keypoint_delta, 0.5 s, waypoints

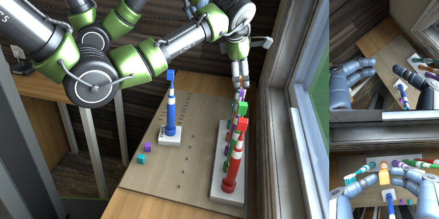R 227 373 629, 26 96 -10, -23 -4 -97, 25, tips 0 -21 129, 12 20 131, -12 20 130. L 127 275 843, 29 90 34, 52 15 -84, 33, tips 0 25 129, 12 -25 130, -12 -25 131. Base. Camera 623, 1 60 80, 100 -1 0

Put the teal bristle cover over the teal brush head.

R473452494491503508488503499t500500501i500500500m500500500 L500500500502501497498499504t500500500i500500500m500500500 B500500500
